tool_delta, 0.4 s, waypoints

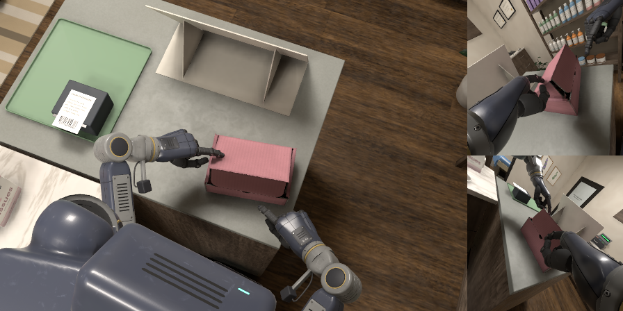R 113 1114 213, -19 93 30, -50 -36 79, 0, tips 33 78 94, 28 110 121, 5 40 64, -10 37 59, -22 38 55. L -91 1103 374, 31 95 -4, -88 27 -39, 0, tips 32 -78 94, 29 -116 118, 5 -40 64, -10 -38 59, -22 -38 55. Base. Camera 2096, 0 94 34, 100 0 0

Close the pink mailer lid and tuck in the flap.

R480479487498501499500t500500500i500500500m500500500r500500500l500500500 L501500507497500500500t500500500i500509504m500500500r500501500l500501500 B500500500
